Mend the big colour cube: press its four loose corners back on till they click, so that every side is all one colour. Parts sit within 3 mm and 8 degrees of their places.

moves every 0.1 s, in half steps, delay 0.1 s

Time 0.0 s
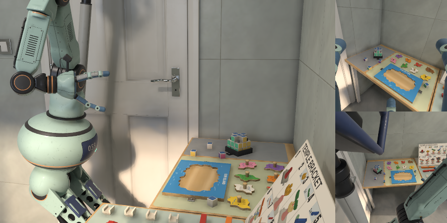C513 R441544541594510533527540412142t500418647i571541647m429541647e401462559

hold
B503497500
B510490500
B520482500
B527476499
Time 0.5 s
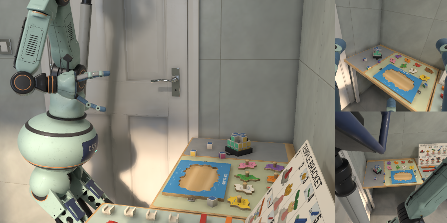C513 R443543539594510533527539412142t500418647i571541647m429541647e403462557

B529474499
B526476499
B518483500
B509492500
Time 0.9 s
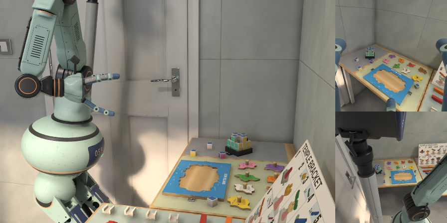C513 R452544525594510533527540412142t500418647i571541647m429541647e411462545

hold
B500500500
hold
B502498500
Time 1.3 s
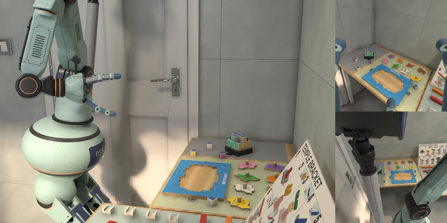C513 R453544524594510533527539412142t500418647i571541647m429541647e413462542

B503497500
B504496500
B505496500
B505495500
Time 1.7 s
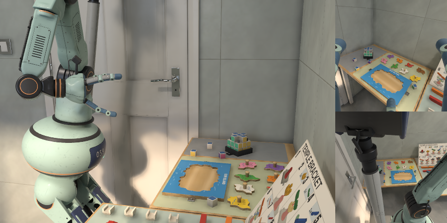C513 R454544522594510533527540412142t500418647i571541647m429541647e414462541

B505495500
B506495500
B506494500
B507494500
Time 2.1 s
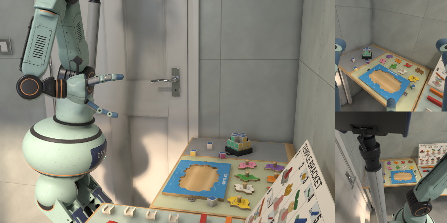C513 R456544520594510533527540412142t500418647i571541647m429541647e416462538

B507493499
B507493499
B508493500
B508493500
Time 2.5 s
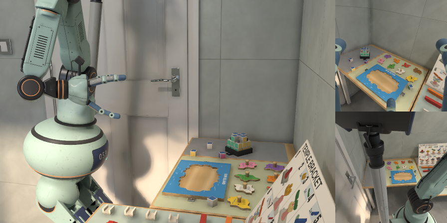C513 R458544516594510533527540412142t500418647i571541647m429541647e418462534

B508493500
B508493500
B508493500
B508493500
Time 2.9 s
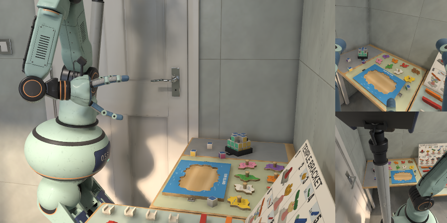C513 R461544512594510533527540412142t500418647i571541647m429541647e421462531

B508492500
B507493500
B507493500
B507493500
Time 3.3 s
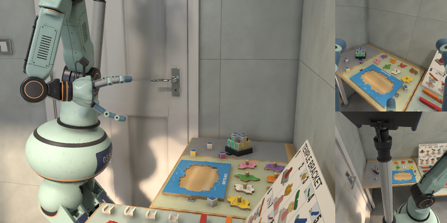C513 R463544508594510533527540412142t500418647i571541647m429541647e423462527

B507494499
B506495499
B506495500
B506495500
